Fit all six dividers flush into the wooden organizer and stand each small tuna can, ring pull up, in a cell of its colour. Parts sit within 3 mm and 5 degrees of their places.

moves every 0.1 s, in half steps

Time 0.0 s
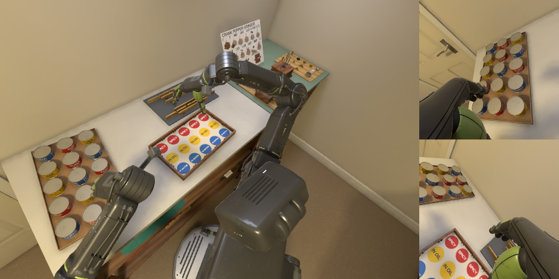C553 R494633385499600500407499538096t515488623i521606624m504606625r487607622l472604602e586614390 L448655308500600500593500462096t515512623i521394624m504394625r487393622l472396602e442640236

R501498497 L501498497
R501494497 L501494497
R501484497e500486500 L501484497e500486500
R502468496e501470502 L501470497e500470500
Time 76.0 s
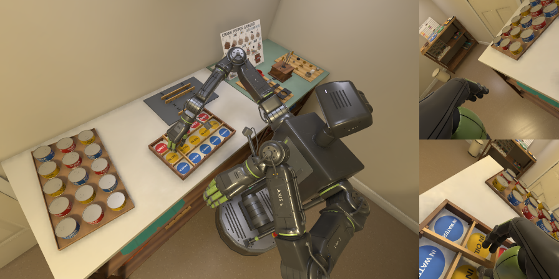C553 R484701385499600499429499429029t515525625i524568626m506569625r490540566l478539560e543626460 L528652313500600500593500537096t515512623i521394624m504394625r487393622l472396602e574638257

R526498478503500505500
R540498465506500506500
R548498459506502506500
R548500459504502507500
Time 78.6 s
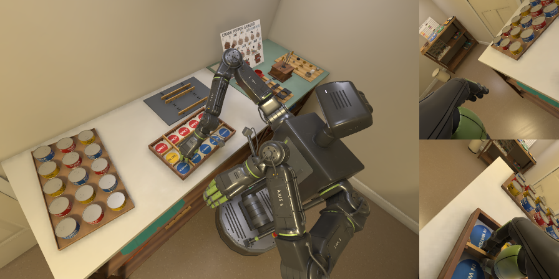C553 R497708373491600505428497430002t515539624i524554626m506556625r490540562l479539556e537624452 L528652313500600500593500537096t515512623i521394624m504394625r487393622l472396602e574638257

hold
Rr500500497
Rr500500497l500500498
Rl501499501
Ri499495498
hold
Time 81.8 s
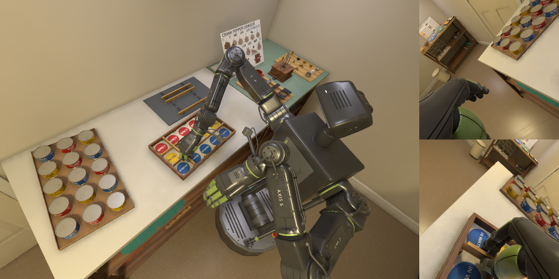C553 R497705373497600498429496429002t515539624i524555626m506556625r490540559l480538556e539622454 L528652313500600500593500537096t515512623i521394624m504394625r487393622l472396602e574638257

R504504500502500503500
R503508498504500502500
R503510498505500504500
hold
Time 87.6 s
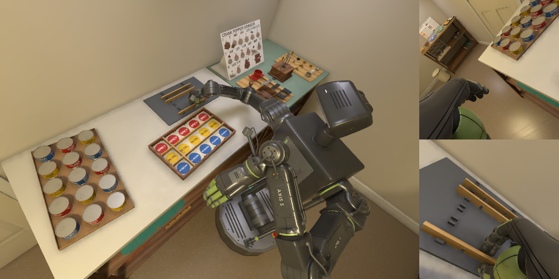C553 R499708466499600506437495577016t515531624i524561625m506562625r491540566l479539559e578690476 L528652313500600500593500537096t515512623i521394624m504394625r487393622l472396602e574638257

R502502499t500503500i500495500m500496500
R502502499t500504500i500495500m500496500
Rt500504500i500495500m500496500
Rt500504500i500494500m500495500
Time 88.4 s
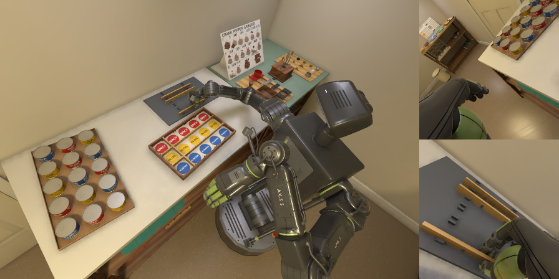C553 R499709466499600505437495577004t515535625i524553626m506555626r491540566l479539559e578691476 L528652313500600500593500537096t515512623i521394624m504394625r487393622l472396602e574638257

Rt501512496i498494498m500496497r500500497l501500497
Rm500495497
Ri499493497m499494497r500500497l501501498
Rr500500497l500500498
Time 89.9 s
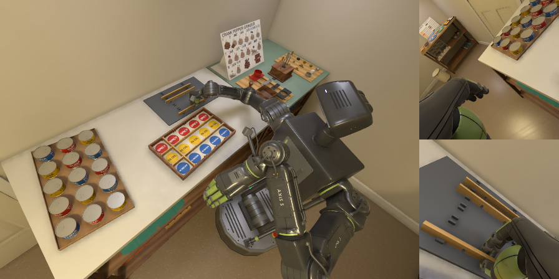C553 R499709466499600505437495577002t515537624i524553626m506555625r491540561l480538556e579691476 L528652313500600500593500537096t515512623i521394624m504394625r487393622l472396602e574638257

R503470498
R501448495503498501500
R500434488503492501500
R502444467500478500500
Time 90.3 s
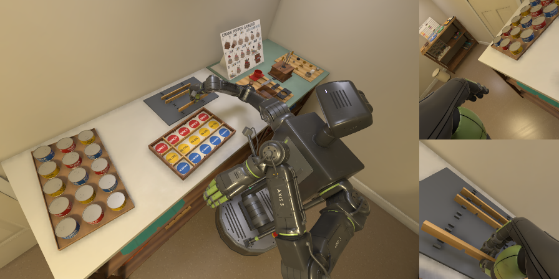C553 R499698464499600506433494574002t515537624i524553626m506555625r491540561l480538556e575687477 L528652313500600500593500537096t515512623i521394624m504394625r487393622l472396602e574638257

R500464444500462500500
R500484433500454500500e499494503
R501496430500450500500
R501502430500450500500
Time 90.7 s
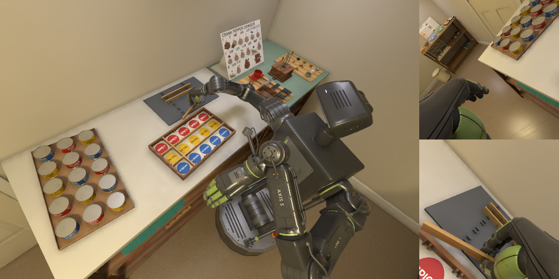C553 R499695450497600506412495547002t515537624i524553626m506555625r491540561l480538556e574686477 L528652313500600500593500537096t515512623i521394624m504394625r487393622l472396602e574638257

R499502431499452498500
R499500431499452498500
R499500431500452500500
R501502430498452501500
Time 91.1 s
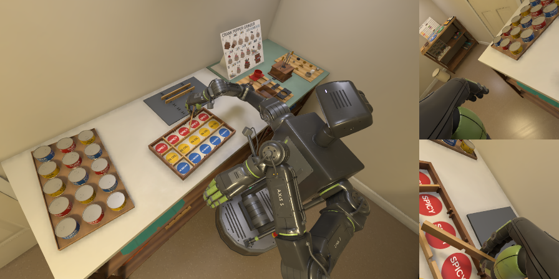C553 R498696435496600505401496513002t515537624i524553626m506555625r491540561l480538556e572685477 L528652313500600500593500537096t515512623i521394624m504394625r487393622l472396602e574638257

R499500431498452501500
R499500431498450501500
R499500431498450501500
R499500431498452501500e484472505
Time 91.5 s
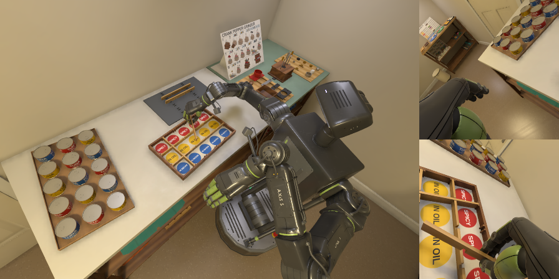C553 R498697421495600503403496477002t515537624i524553626m506555625r491540561l480538556e569683477 L528652313500600500593500537096t515512623i521394624m504394625r487393622l472396602e574638257

R500500433500454500500
R499502431500452500500
R499500431498452501500
R499498438498458501500
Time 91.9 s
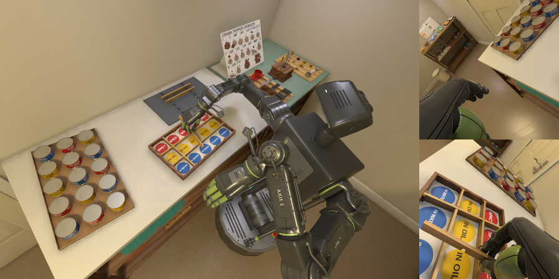C553 R497698406495600501417497445002t515537624i524553626m506555625r491540561l480538556e564672478 L528652313500600500593500537096t515512623i521394624m504394625r487393622l472396602e574638257

R499498447498464501500
R499498459498472501500
R500498472497480499500
R501498486
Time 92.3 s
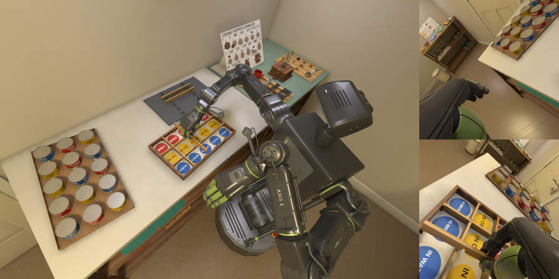C553 R497698399496600500429497430002t515537624i524553626m506555625r491540561l480538556e559656478 L528652313500600500593500537096t515512623i521394624m504394625r487393622l472396602e574638257

hold
hold
hold
R500508496499500503500
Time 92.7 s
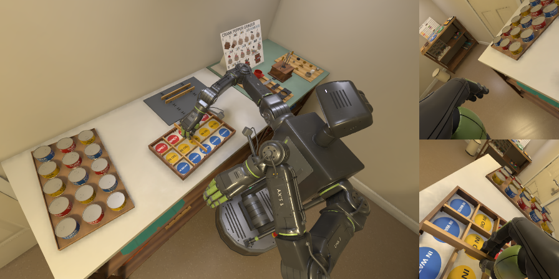C553 R497698399496600499429496430002t515537624i524553626m506555625r491540561l480538556e559655478 L528652313500600500593500537096t515512623i521394624m504394625r487393622l472396602e574638257

R499518494
R500518496
R499512498501500502500
R502506499
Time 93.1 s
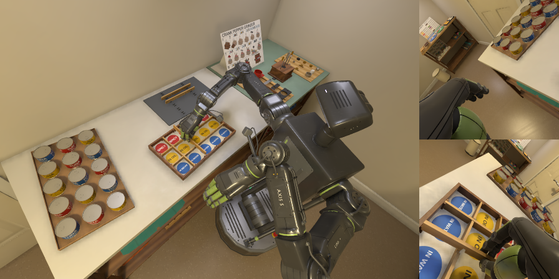C553 R496702398494600499429495430002t515537624i524553626m506555625r491540561l480538556e559654478 L528652313500600500593500537096t515512623i521394624m504394625r487393622l472396602e574638257

R502504499
R502504499
R502504499
hold
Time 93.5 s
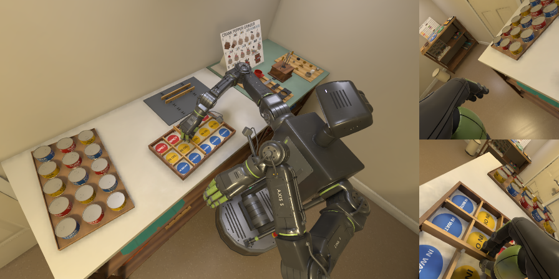C553 R496703398494600499429495430002t515537624i524553626m506555625r491540561l480538556e559654478 L528652313500600500593500537096t515512623i521394624m504394625r487393622l472396602e574638257

hold
hold
R507500496
R509502495
R507504496
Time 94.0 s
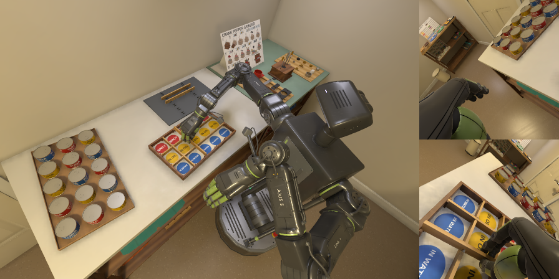C553 R497704398494600499429495430002t515537624i524553626m506555625r491540561l480538556e559654478 L528652313500600500593500537096t515512623i521394624m504394625r487393622l472396602e574638257

R503504498
R503504498
R503504498
hold
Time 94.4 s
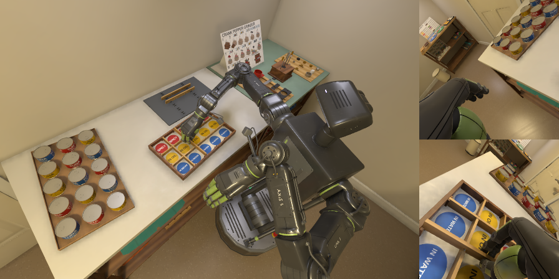C553 R497706398494600499429495430002t515537624i524553626m506555625r491540561l480538556e559654478 L527652313500600500593500537096t515512623i521394624m504394625r487393622l472396602e574638257

hold
hold
R503496501
R505492504
R504480502
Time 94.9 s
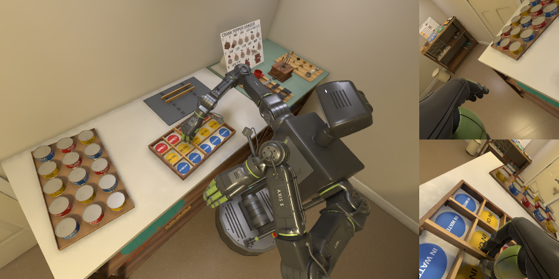C553 R497705398494600499429495430002t515537624i524553626m506555625r491540561l480538556e560658479 L528652313500600500593500537096t515512623i521394624m504394625r487393622l472396602e574638257

R503468501
hold
R504492500
R502502499
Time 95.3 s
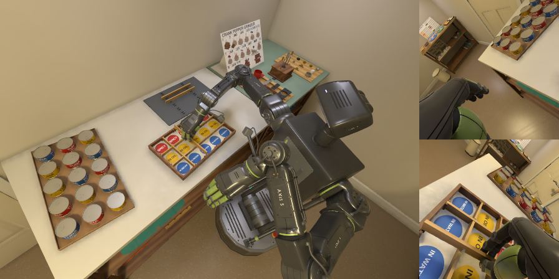C553 R498701398494600499429495430002t515537624i524553626m506555625r491540561l480538556e560658479 L528652313500600500593500537096t515512623i521394624m504394625r487393622l472396602e574638257

hold
R502498499
hold
hold
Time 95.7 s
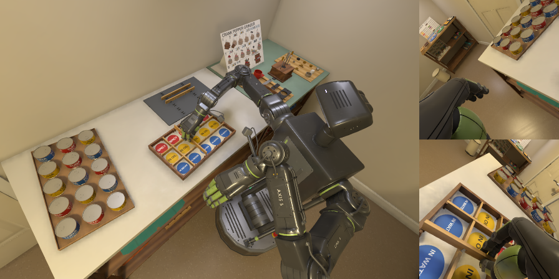C553 R497702398494600499429495430002t515537624i524553626m506555625r491540561l480538556e560658479 L528652313500600500593500537096t515512623i521394624m504394625r487393622l472396602e574638257

R502490499502500503500
R502484499502500508500
R503492501
R503504501
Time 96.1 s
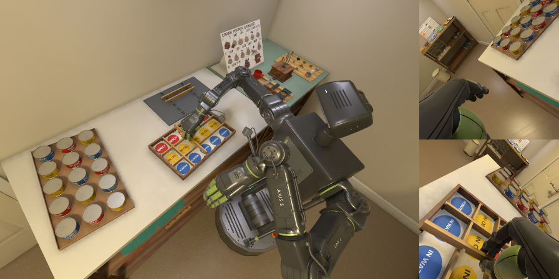C553 R497700398491600500429493430002t515537624i524553626m506555625r491540561l480538556e560660479 L528652313500600500593500537096t515512623i521394624m504394625r487393622l472396602e574638257

R502506499
R502504499
R502504499
R502504499
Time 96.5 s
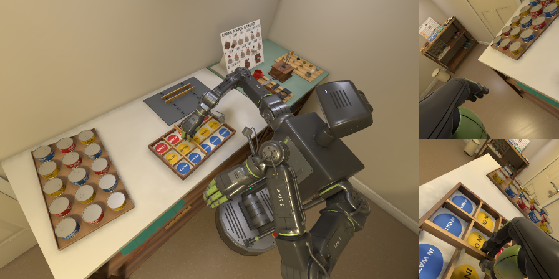C553 R497702398491600500429494430002t515537624i524553626m506555625r491540561l480538556e560661479 L528652313500600500593500537096t515512623i521394624m504394625r487393622l472396602e574638257

hold
hold
hold
R505502497
R506506494
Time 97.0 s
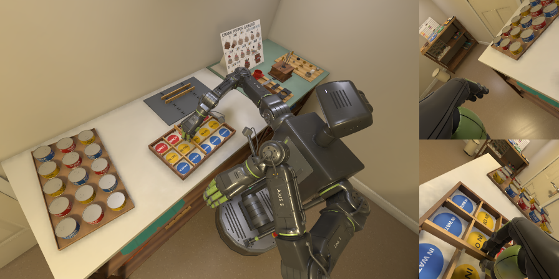C553 R497703398491600500429493430002t515537624i524553626m506555625r491540561l480538556e560661479 L528652313500600500593500537096t515512623i521394624m504394625r487393622l472396602e574638257

R504508495
R503504498
R503504498
R502506499
